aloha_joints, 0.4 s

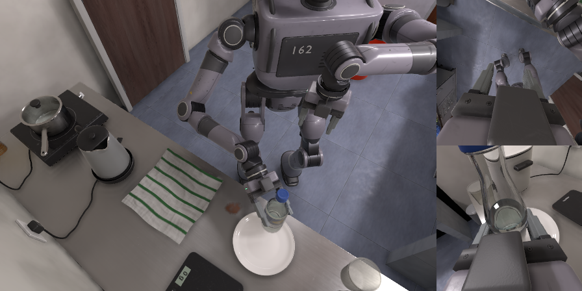R joints 26 35 -38 106 -164 40 -152, 575 -160 130, 86 36 -38, 39 -92 2, 67. L joints 109 0 -85 81 -72 98 -125, 386 -49 310, -1 0 -100, -46 -89 0, 65. Torso joints 346. Camera 814 -308 877, -55 -1 -83, 4 100 -4
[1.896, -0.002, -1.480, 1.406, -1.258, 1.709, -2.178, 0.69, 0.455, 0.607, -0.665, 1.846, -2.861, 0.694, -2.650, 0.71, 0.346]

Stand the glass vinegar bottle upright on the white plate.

[1.897, 0.000, -1.479, 1.411, -1.255, 1.710, -2.174, 0.69, 0.560, 0.593, -0.691, 1.650, -2.790, 0.608, -2.689, 0.61, 0.347]
